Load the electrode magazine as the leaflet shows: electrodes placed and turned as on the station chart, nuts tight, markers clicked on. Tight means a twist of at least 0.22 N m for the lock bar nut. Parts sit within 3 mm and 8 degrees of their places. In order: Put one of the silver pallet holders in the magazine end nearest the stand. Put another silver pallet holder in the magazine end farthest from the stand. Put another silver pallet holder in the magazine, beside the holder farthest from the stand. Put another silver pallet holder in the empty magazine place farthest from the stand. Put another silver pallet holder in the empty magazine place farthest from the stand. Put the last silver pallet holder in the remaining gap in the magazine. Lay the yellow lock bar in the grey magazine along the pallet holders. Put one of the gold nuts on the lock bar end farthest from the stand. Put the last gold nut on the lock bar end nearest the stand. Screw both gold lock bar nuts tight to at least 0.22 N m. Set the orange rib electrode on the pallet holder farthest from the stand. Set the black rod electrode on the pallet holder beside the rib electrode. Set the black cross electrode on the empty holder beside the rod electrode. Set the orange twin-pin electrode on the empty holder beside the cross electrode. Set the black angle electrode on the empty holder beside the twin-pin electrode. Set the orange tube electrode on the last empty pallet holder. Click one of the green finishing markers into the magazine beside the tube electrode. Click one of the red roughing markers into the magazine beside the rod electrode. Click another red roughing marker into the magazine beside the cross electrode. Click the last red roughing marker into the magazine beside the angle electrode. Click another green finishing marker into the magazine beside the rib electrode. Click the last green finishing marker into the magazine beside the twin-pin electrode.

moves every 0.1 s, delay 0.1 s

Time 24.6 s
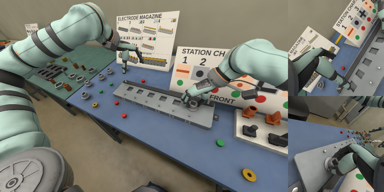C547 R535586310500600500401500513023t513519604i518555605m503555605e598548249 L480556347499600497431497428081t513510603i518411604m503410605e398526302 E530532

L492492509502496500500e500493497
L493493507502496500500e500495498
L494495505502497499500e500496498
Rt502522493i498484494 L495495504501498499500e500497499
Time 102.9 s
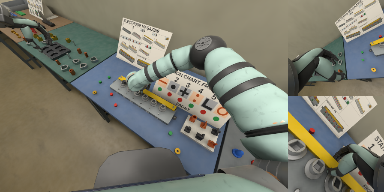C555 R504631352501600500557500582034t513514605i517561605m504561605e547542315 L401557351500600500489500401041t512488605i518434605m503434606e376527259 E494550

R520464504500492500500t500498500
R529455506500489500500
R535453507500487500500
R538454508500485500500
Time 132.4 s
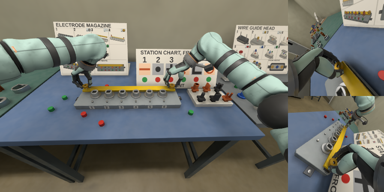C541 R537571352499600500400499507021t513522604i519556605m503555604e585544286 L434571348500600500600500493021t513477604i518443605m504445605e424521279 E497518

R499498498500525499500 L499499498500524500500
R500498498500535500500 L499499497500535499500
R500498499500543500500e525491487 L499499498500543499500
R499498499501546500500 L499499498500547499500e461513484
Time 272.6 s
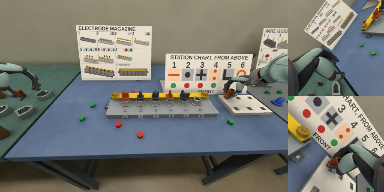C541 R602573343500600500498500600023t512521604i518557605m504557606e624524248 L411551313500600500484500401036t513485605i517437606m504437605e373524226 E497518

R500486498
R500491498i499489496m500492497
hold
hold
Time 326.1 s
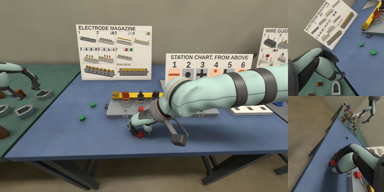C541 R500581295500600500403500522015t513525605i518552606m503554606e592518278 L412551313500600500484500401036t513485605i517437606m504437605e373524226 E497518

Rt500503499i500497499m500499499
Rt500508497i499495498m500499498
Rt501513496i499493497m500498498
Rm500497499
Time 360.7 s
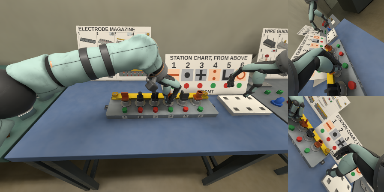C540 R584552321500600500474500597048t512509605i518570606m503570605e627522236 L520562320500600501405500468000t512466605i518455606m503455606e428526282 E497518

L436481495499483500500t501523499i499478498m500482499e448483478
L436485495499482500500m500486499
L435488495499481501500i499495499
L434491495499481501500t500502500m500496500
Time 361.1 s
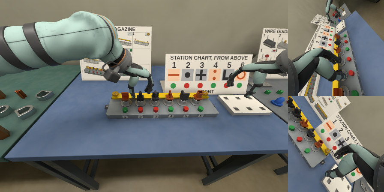C541 R584551321500600500474500597050t512508605i518571605m503571605e628522236 L493554318501600501417501444047t513491604i518430605m503432605e405519270 E497518

L434493495499482501500
L433495495499482501500
L433496495499481501500
L434497495499481501500
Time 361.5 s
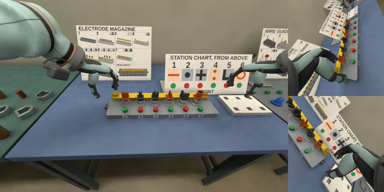C541 R584551321500600500474500597050t512508605i518571605m503571605e628522236 L464551316501600501436501423050t513492605i518430605m503429605e387519253 E497518

L434498494499482500500
L434498494499482500500
L434499495499481501500
L436500496500481501500
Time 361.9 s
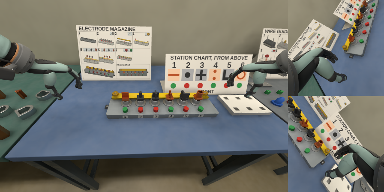C541 R584551321500600500474500597050t512508605i518571605m503571605e628522236 L436551314501600500460501408050t513492605i518430605m503429605e377522236 E497518

L441500496500483501500
L454500496499487501500
L468500497499491501500
L483500498500495501500
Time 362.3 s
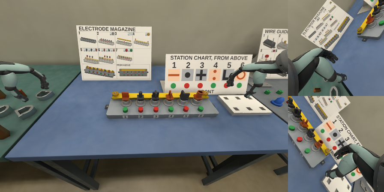C540 R584551321500600500474500597050t512508605i518571605m503571605e628522237 L413552313501600500481500402050t513492605i518430605m503429605e373524226 E497518

hold
hold
hold
hold
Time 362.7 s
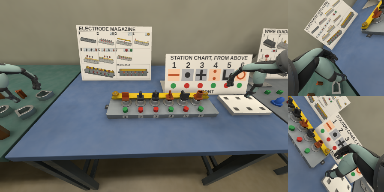C541 R584551321500600500474500597050t512508605i518571605m503571605e628522237 L410552313500600500484500401050t513492605i518430605m503429605e373524225 E497518

hold
L501498499
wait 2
L500498499
hold
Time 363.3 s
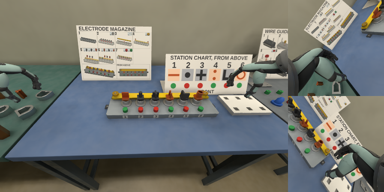C541 R584551321500600500474500597050t512508605i518571605m503571605e628522236 L411552313500600500484500401050t513492605i518430605m503429605e373524225 E497518

hold
hold
hold
hold
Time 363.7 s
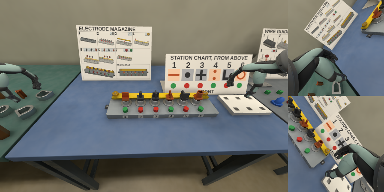C541 R584551321500600500474500597050t512508605i518571605m503571605e628522236 L410552313500600500484500401050t513492605i518430605m503429605e373524225 E497518

hold
hold
hold
hold
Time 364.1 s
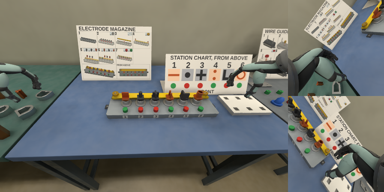C541 R584551321500600500474500597050t512508605i518571605m503571605e628522237 L410552313500600500484500401050t513492605i518430605m503429605e373524225 E497518

done
